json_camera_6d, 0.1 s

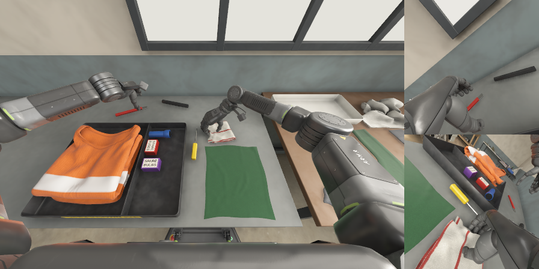R 53 -17 693, 1 60 80, -98 18 -12, 40, tips 14 19 124, 21 74 125, 4 75 126, -13 75 122, -28 77 109. L -301 -159 636, -3 42 91, 16 90 -41, 71, tips 15 -4 124, 21 -90 125, 4 -90 125, -13 -90 122, -28 -92 108. Base. Head 0 50. Camera 561, 0 -60 -80
{"right": {"position": [0.053, -0.017, 0.693], "rotation": [0.214, 0.782, -0.585, -0.977, 0.178, -0.118], "gripper": 0.040, "thumb": [0.014, 0.019, 0.124], "index": [0.021, 0.074, 0.125], "middle": [0.004, 0.075, 0.126], "ring": [-0.013, 0.075, 0.122], "little": [-0.028, 0.077, 0.109]}, "left": {"position": [-0.301, -0.159, 0.636], "rotation": [0.986, -0.137, 0.092, 0.163, 0.899, -0.407], "gripper": 0.071, "thumb": [0.015, -0.004, 0.124], "index": [0.021, -0.090, 0.125], "middle": [0.004, -0.090, 0.125], "ring": [-0.013, -0.090, 0.122], "little": [-0.028, -0.092, 0.108]}, "base": [0.000, 0.000, 0.000], "head": [0.002, 0.874]}

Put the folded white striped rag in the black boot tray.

{"right": {"position": [0.053, -0.014, 0.697], "rotation": [0.214, 0.782, -0.585, -0.977, 0.179, -0.118], "gripper": 0.040, "thumb": [0.015, 0.019, 0.124], "index": [0.021, 0.075, 0.125], "middle": [0.004, 0.075, 0.126], "ring": [-0.013, 0.075, 0.122], "little": [-0.028, 0.077, 0.109]}, "left": {"position": [-0.301, -0.159, 0.636], "rotation": [0.986, -0.137, 0.092, 0.163, 0.899, -0.407], "gripper": 0.071, "thumb": [0.016, -0.004, 0.124], "index": [0.021, -0.090, 0.125], "middle": [0.004, -0.090, 0.125], "ring": [-0.013, -0.091, 0.122], "little": [-0.028, -0.092, 0.108]}, "base": [0.000, 0.000, 0.000], "head": [0.003, 0.874]}
